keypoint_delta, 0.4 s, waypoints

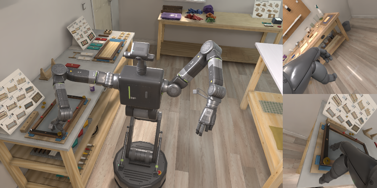R -527 1055 928, 3 100 -4, -86 4 51, 96, tips 15 -12 123, 23 106 124, 6 106 126, -10 40 66, -22 39 60. L 334 848 775, 0 100 0, 48 0 88, 46, tips 15 -16 124, 24 -77 125, 6 -77 125, -10 -40 66, -22 -39 60. Base. Camera 1119, 1 62 79, 100 -1 0

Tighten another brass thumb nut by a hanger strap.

R500500500484502548517498452t499523501i500481500m500481499r500501500l500500500 L500500500498500496503500504t500500500i500501500m500499500r500500500l500500499 B500500501
